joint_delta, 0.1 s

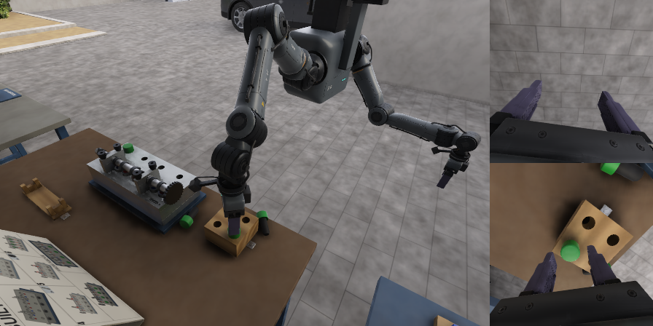R joints -8 130 -59 84 -23 45 41, 208 -779 969, 0 0 -100, -79 61 0, 52. L joints 34 -3 -5 64 1 -98 6, 615 183 747, 0 0 -100, 0 100 0, 94. Torso joints 357. Base. Camera 539 -1103 1526, -53 59 -61, 74 67 1

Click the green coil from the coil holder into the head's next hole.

R491488509495502490498500 L500500501500500500500500 B500500500
